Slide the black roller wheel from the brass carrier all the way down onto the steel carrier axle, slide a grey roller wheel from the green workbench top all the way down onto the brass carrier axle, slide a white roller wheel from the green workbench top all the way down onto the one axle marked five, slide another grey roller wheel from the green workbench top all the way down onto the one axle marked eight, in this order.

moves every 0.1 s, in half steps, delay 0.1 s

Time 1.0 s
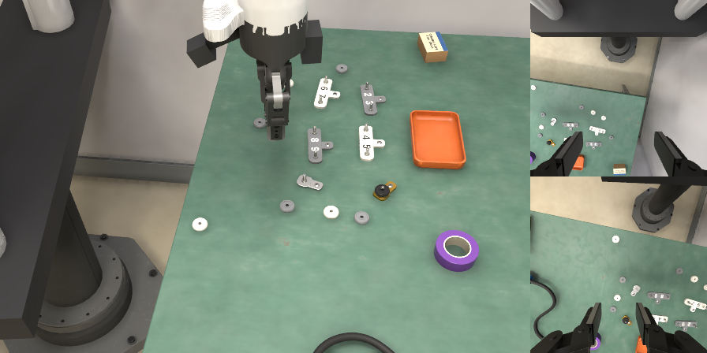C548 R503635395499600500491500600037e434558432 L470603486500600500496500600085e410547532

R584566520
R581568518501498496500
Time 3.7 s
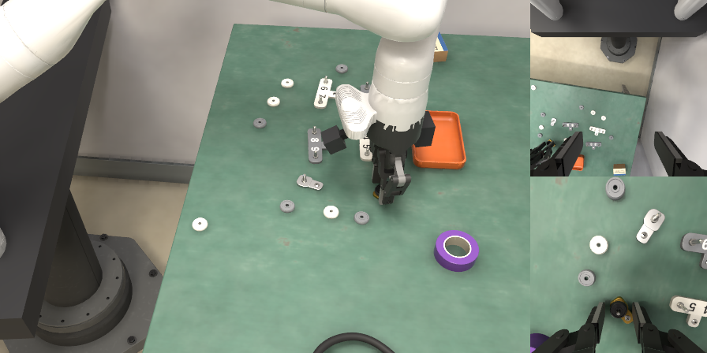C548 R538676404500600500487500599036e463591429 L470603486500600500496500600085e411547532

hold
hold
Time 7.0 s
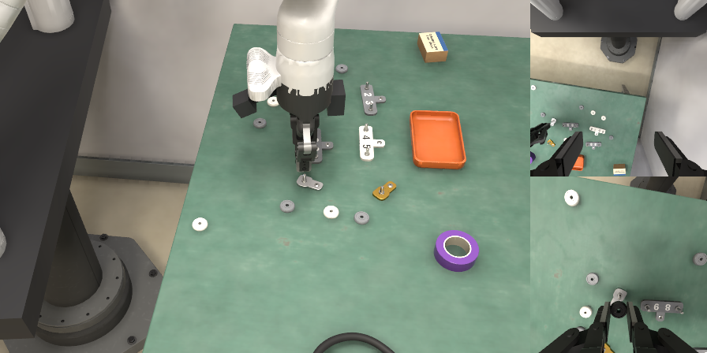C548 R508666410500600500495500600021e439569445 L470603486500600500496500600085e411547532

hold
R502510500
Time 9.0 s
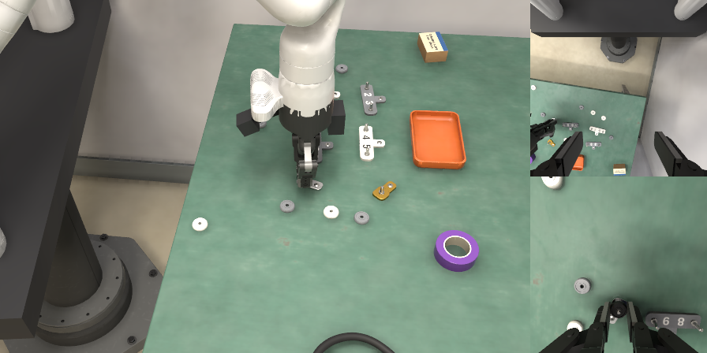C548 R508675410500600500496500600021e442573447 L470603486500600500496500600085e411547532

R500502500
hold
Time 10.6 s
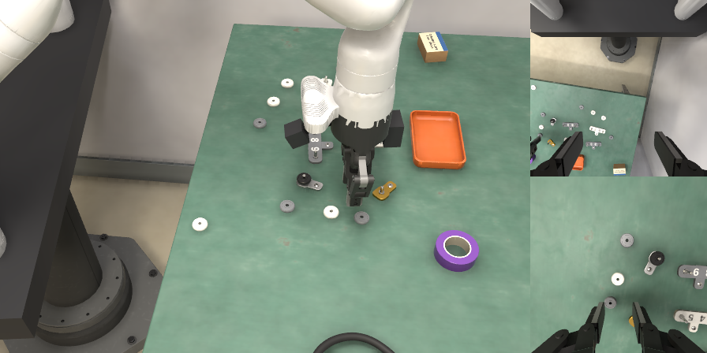C548 R527667393500600499496501600037e457581429 L470603486500600500496500600085e410547532

R514510489
hold
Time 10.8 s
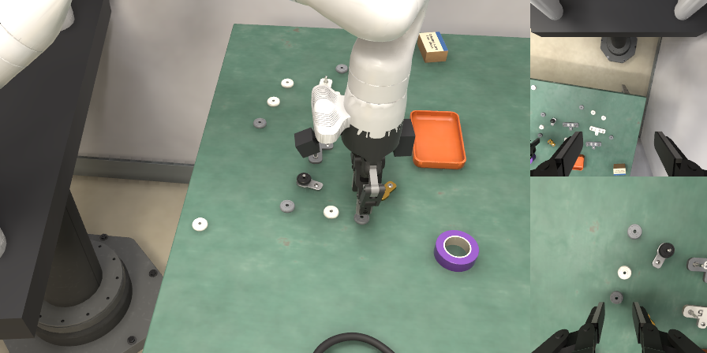C548 R529669392500600500496500600037e459582427 L470603486500600500496500600085e411547532

R502500498
hold
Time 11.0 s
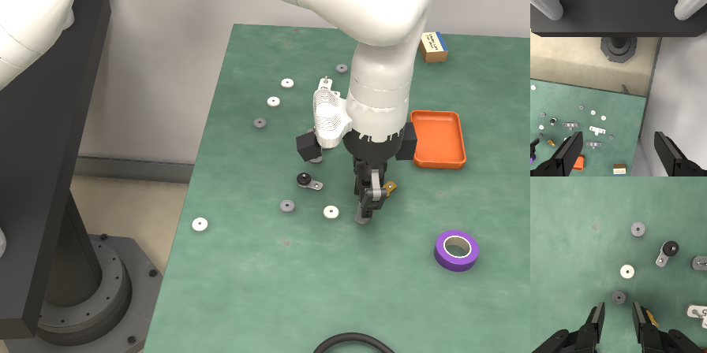C548 R529669392500600500496500600037e459582427 L470603486500600500496500600085e411547532

hold
R500510500e504508507
R500522502
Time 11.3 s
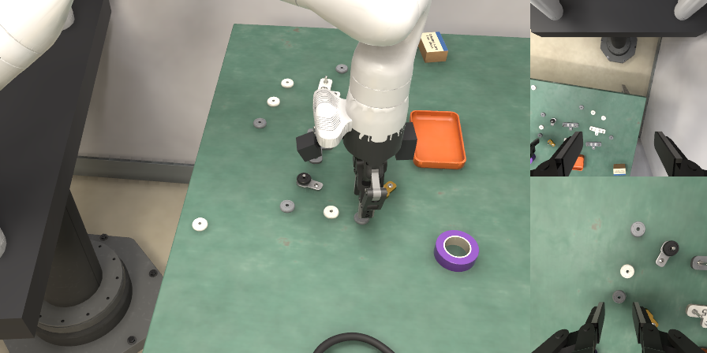C548 R529669392500600500496500600037e459583427 L470603486500600500496500600085e411547532

R500532502
R500532502
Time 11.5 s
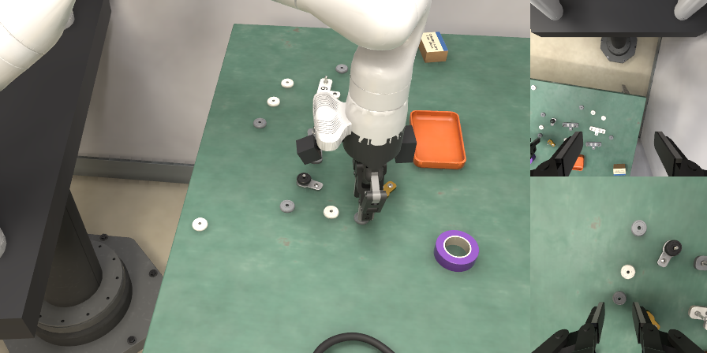C548 R529672392500600500496500600037e460584428 L470603486500600500496500600085e411547532

R500524500
R500516500
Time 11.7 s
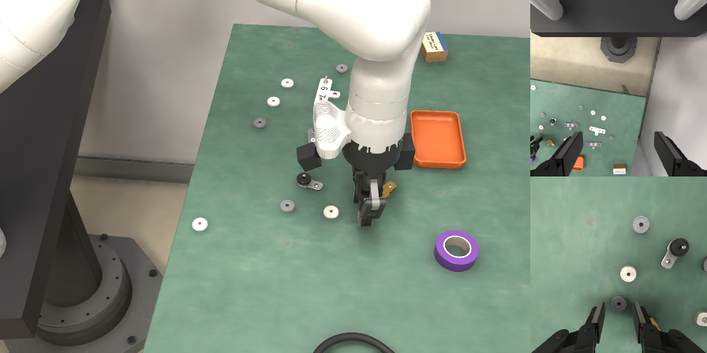C548 R529675392500600500496500600037e460585429 L470603486500600500496500600085e411547532

R500510500
hold
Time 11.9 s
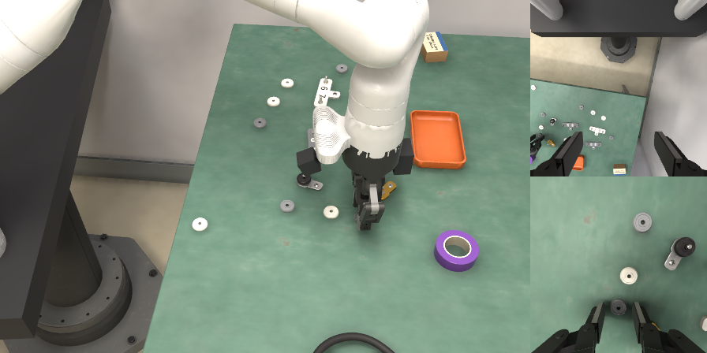C548 R529677392500600500496500600037e460586429 L470603486500600500496500600085e411547532

R500502500
hold
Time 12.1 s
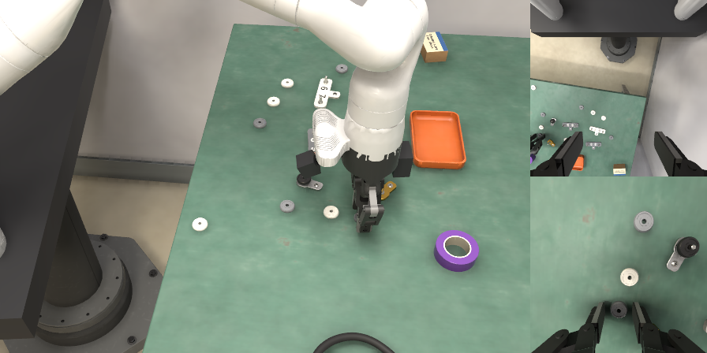C548 R529677392500600500496500600037e460586429 L470603486500600500496500600085e411547532

R500500500500500500478
hold
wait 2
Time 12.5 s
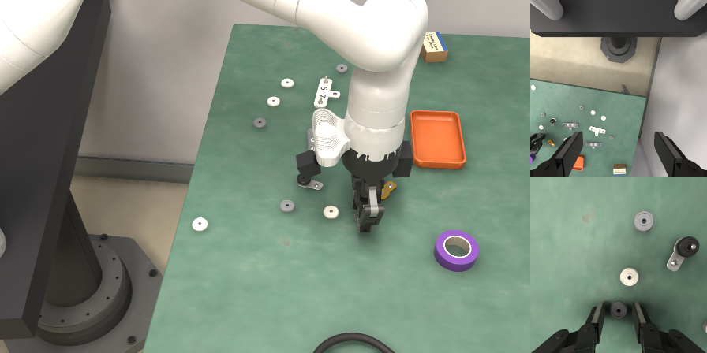C548 R529677392500600500496500600037e460586429 L470603486500600500496500600085e411547532

hold
hold
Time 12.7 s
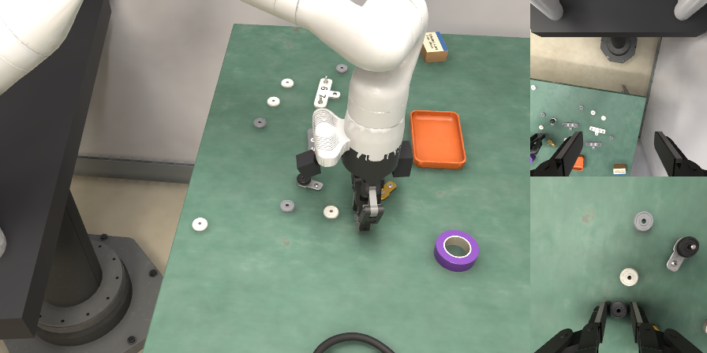C548 R529677392500600500496500600022e460586429 L470603486500600500496500600085e411547532

hold
hold
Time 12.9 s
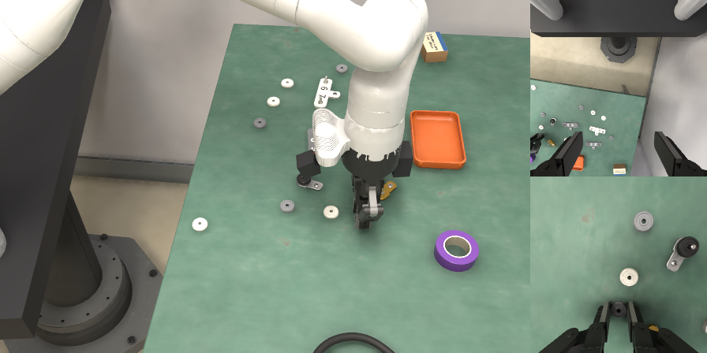C548 R529677392500600500496500600022e460586429 L470603486500600500496500600085e411547532

hold
R500500500500500500490
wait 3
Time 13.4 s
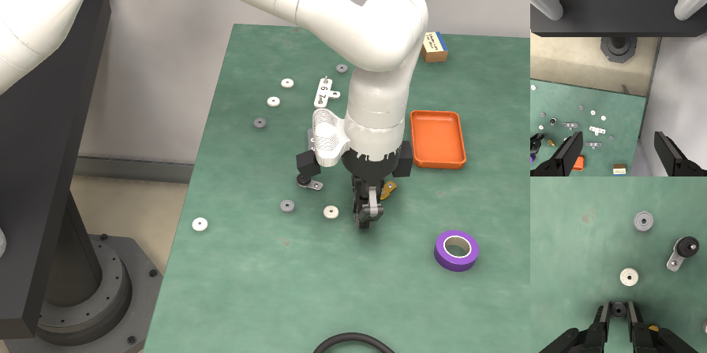C548 R529677392500600500496500600022e460586429 L470603486500600500496500600085e411547532

hold
hold
R500488500500496500500
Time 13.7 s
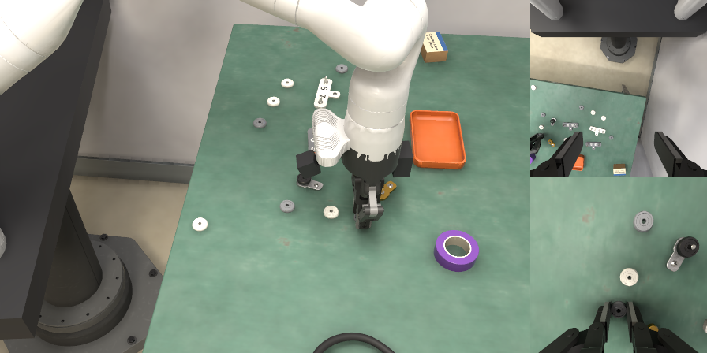C548 R529677392500600500496500600021e460586429 L470603486500600500496500600085e411547532

R502472502500490500500
R508450509500490500500
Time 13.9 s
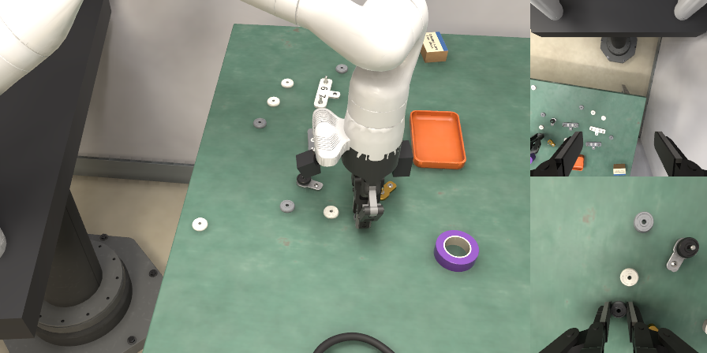C548 R529676392500600500493500600021e460584428 L470603486500600500496500600085e411547532

R517442521500490500500
R528454539500490500500
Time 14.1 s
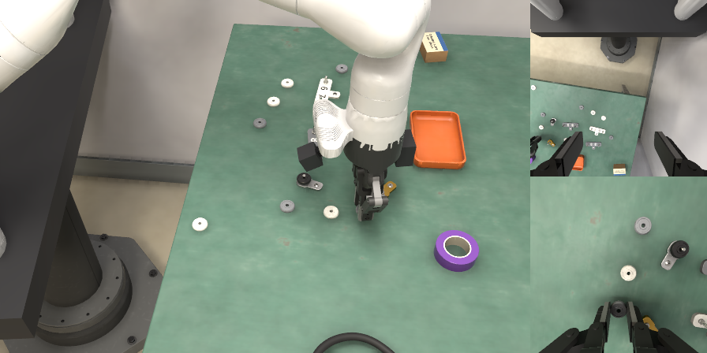C548 R530670393500600500490500599021e459583427 L470603486500600500496500600085e411547532

R535478550500490500500
R527498542500490502500
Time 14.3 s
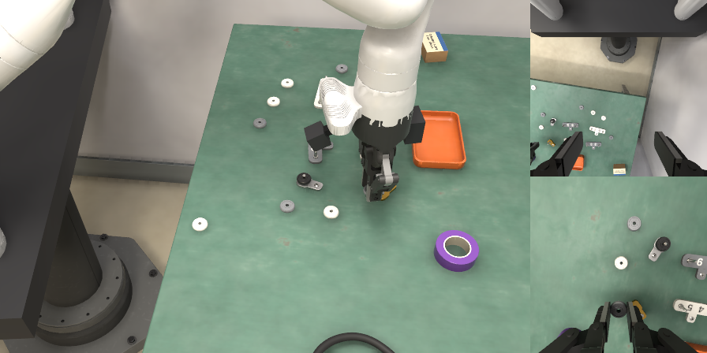C548 R534665398501600500486501599021e460585426 L470603486500600500496500600085e411547532

R517504525500492500500
R510506510502496500500
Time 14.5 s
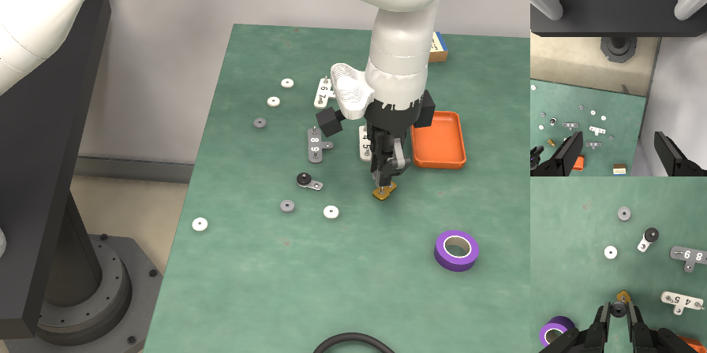C548 R536665402500600499482501598021e461586426 L470603486500600500496500600085e411547532

R506506507 L500500500
R502502502500498500500
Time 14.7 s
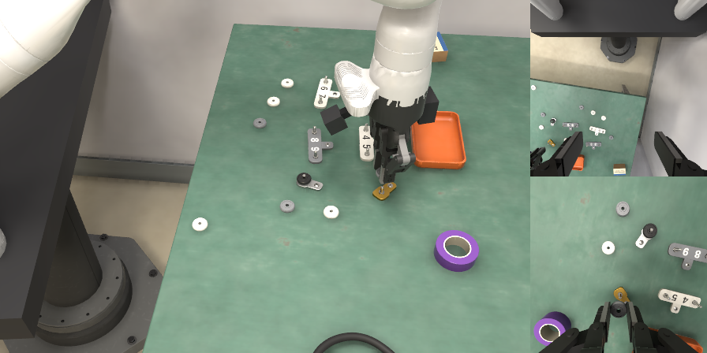C548 R537665403500600500481500598021e462587426 L470603486500600500496500600085e411547532

hold
R500500502
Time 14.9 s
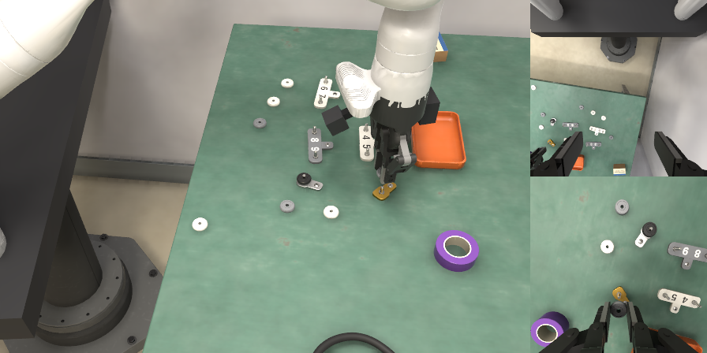C548 R537665403500600500480500598021e462587426 L470603486500600500496500600085e411547532

hold
R500502500
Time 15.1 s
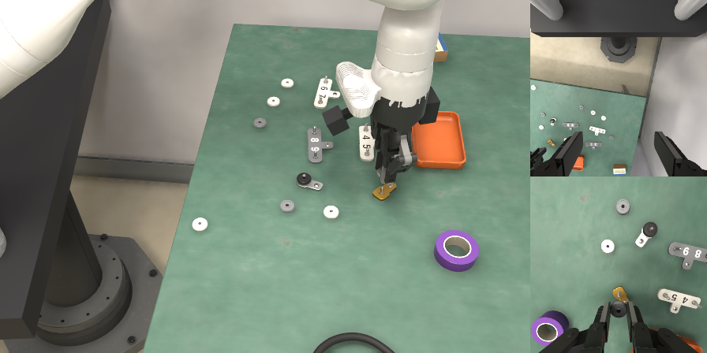C548 R537665404500600500480500598021e462587426 L470603486500600500496500600085e411547532

R500510500
R500520500
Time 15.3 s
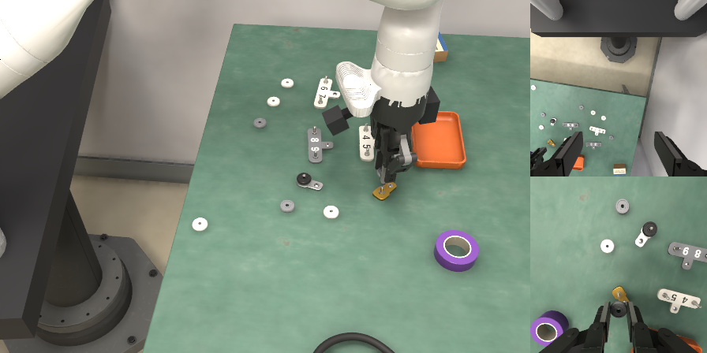C548 R538666403500600500480500598021e462587426 L470603486500600500496500600085e411547532

R500524502
R500522500
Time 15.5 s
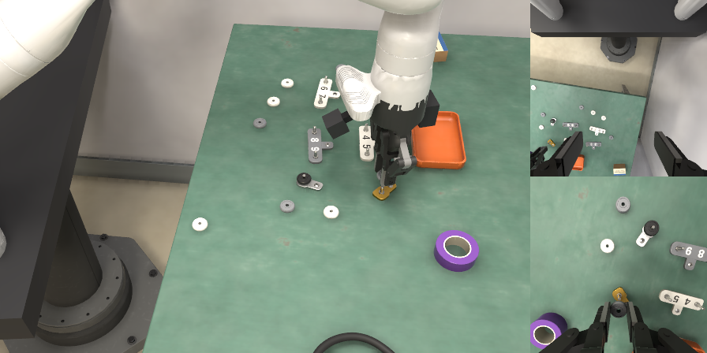C548 R537668404500600500480500598021e462588427 L470603486500600500496500600085e411547532

R500518500
R498516500
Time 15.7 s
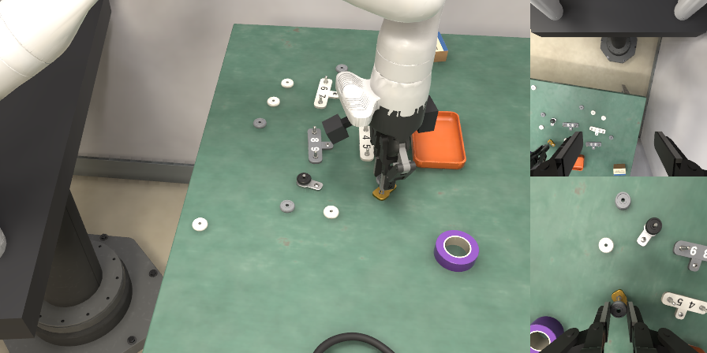C548 R538671404500600500480500598021e463589427 L470603486500600500496500600085e411547532

R500510500
R502508500
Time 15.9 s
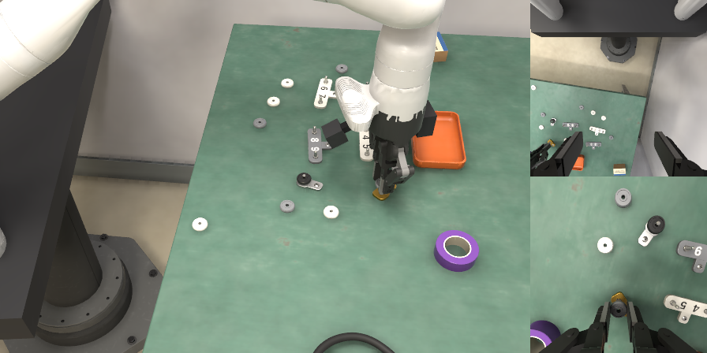C548 R537672404500600500480500598021e463589427 L470603486500600500496500600085e411547532

R500508500
R500508498
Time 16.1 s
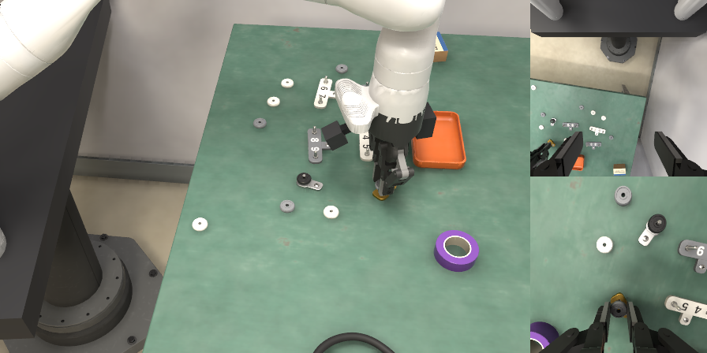C548 R538673404500600500480500598021e463589428 L470603486500600500496500600085e411547532

hold
hold
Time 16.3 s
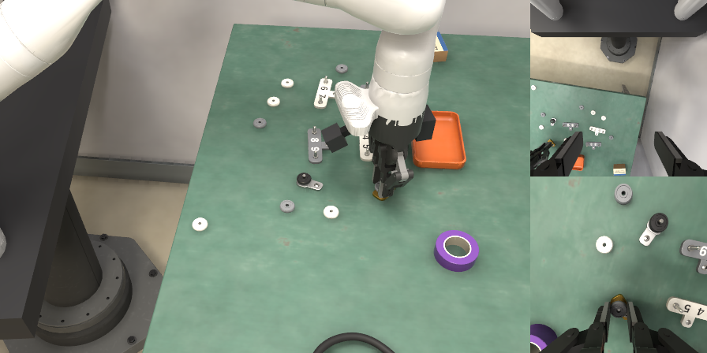C548 R538674404500600500480500598021e463590428 L470603486500600500496500600085e411547532

hold
R500504500
R500506500e502506508
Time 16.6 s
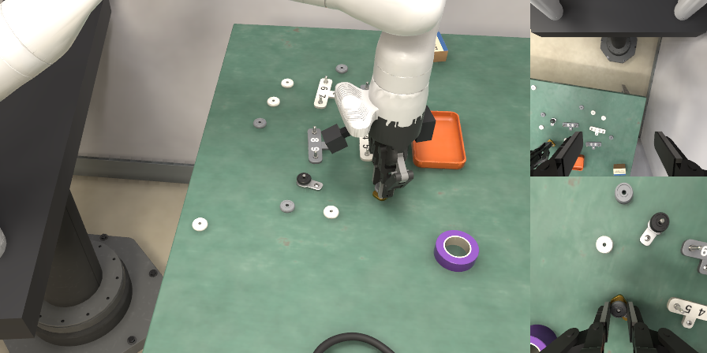C548 R538674403500600500480500598021e463590428 L470603486500600500496500600085e411547532

R500508500
R500506500500500500515
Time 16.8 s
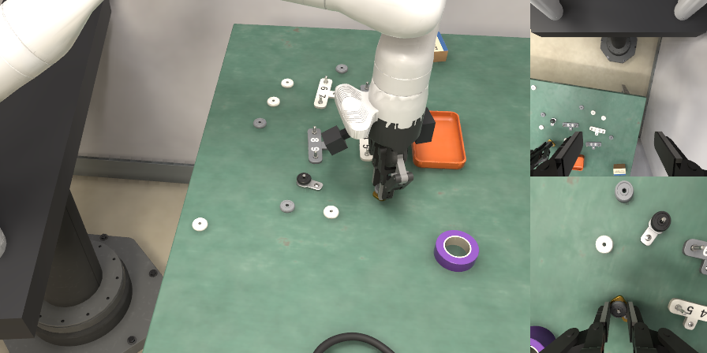C548 R538675404500600500480500598021e463591428 L470603486500600500496500600085e411547532

R500504500
hold
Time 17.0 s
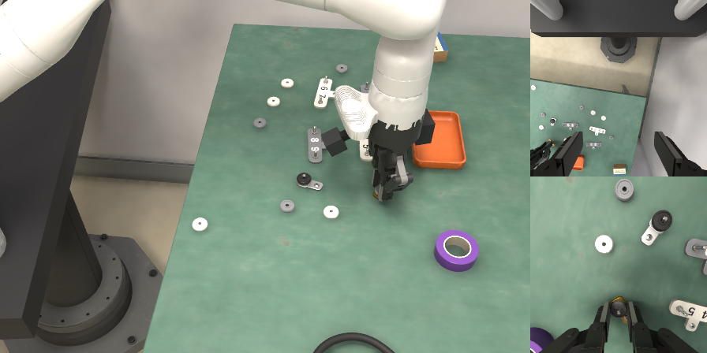C548 R538675403500600500480500598021e463591429 L470603486500600500496500600085e411547532

hold
hold
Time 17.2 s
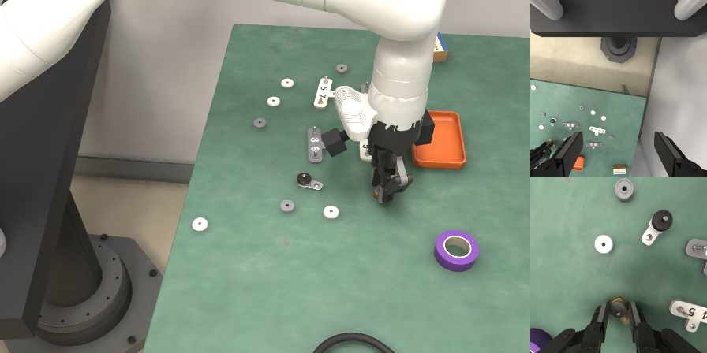C548 R537676404500600500480500598037e463591429 L470603486500600500496500600085e411547532

hold
R500500500
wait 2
R500486500500504500500
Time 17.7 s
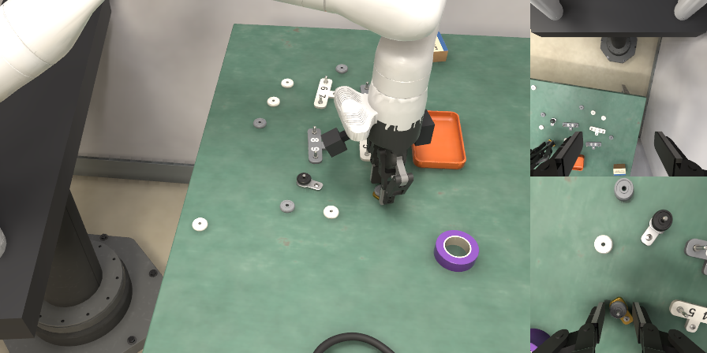C548 R537676404500600500480500598037e463591429 L470603486500600500496500600085e411547532

R498470498500510500500
R480460490500510500500
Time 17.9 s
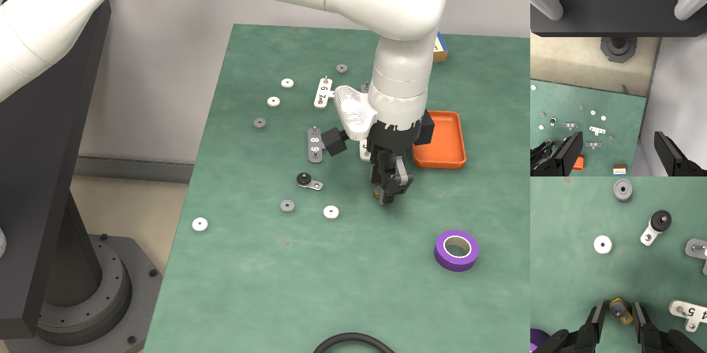C548 R537674404500600500482500598037e463590428 L470603486500600500496500600085e411547532

R457464478500510500500
R437478470500510500500
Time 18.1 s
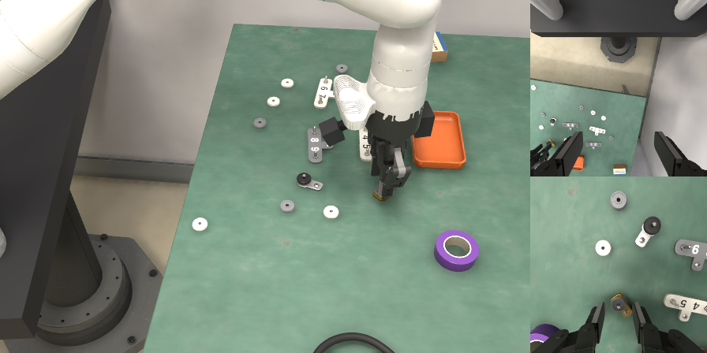C548 R534669402500600500486500599037e459585430 L470603486500600500496500600085e411547532

R424490468500508500500
R435504470500508500500
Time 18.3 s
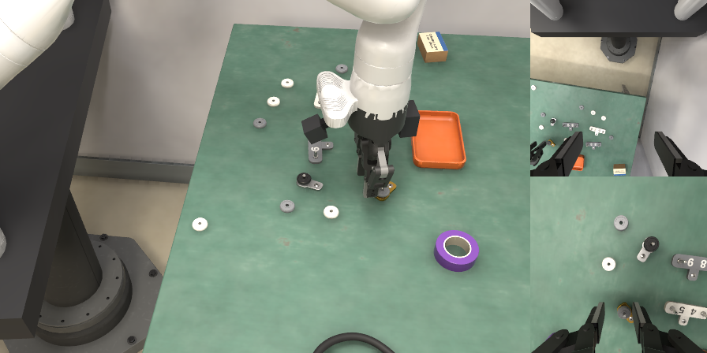C548 R527667399500600500490500599037e454578432 L470603486500600500496500600085e411547532

R457506480500510500500
R476508491
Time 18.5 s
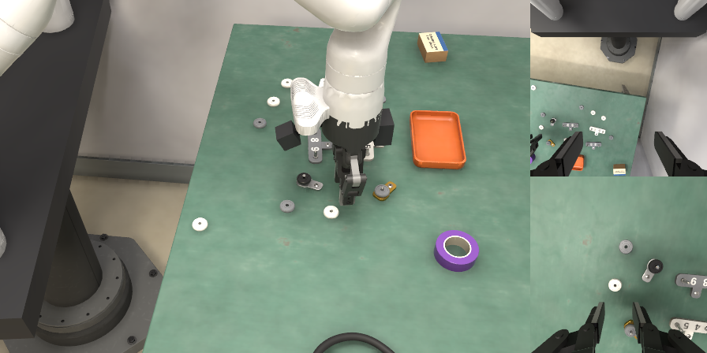C548 R520668395501600500493500600037e451575434 L470603486500600500496500600085e411547532

hold
R498502498
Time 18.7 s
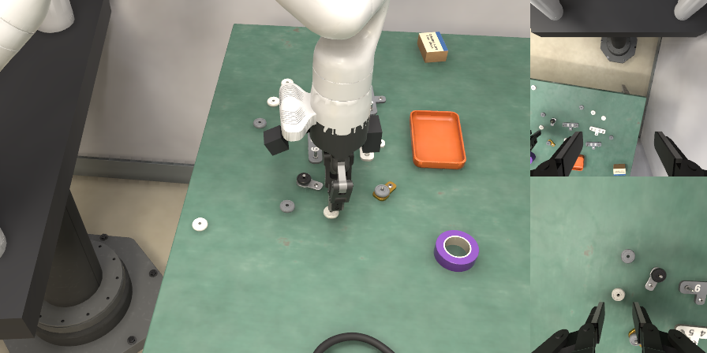C548 R518669395501600500495500600037e451575434 L470603486500600500496500600085e411547532

hold
hold
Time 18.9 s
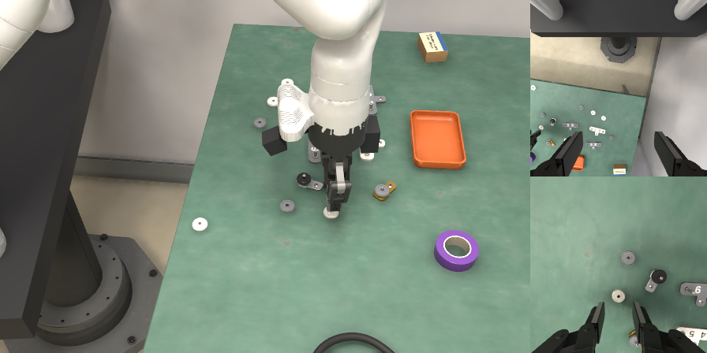C548 R518669395501600500495500600037e451575434 L470603486500600500496500600085e411547532

hold
R500510500e506510507
